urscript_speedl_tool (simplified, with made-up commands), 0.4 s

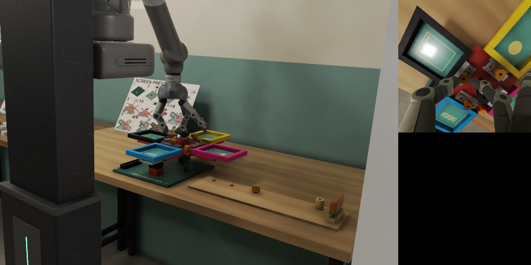R -88 327 1472, 1 100 0, 100 -1 -3, 23, tips 0 -24 176, 30 125 157, 0 22 178, -30 125 157. Base. Camera 1267, 1 22 97, 100 -5 0

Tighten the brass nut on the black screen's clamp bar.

speedl(in_tool([0.005, -0.003, 0.000, 0.00, 0.01, -2.16]), a=5)
rq_move(214)
set_thumb([0.000, 0.000, 0.000])
set_index([0.000, 0.000, 0.000])
set_middle([0.000, 0.000, 0.000])
set_ring([0.000, 0.000, 0.000])
set_base([0.000, 0.000, 0.000])
